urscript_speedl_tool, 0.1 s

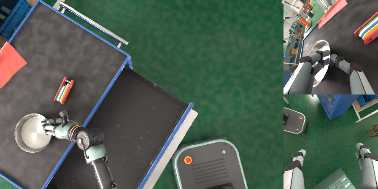R 534 955 379, -36 93 4, -50 -23 84, 126, tips 0 -75 146, 12 74 147, -12 74 147. L -363 1110 25, -79 56 25, 61 65 46, 0, tips 0 8 144, 12 -9 146, -12 -5 145. Camera 2117, -1 99 12, 100 1 0

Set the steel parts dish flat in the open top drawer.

speedl(in_tool([0.000, 0.000, 0.000, 0.00, 0.00, 0.00]), a=5) # right
rq_move(0) # right
set_thumb([0.000, 0.000, 0.000]) # right
set_index([0.000, 0.000, 0.000]) # right
set_middle([0.000, 0.000, 0.000]) # right
speedl(in_tool([0.063, -0.083, -0.068, 0.00, 0.00, 0.00]), a=5) # left
rq_move(255) # left
set_thumb([0.000, 0.000, 0.000]) # left
set_index([0.000, 0.000, 0.000]) # left
set_middle([0.000, 0.000, 0.000]) # left
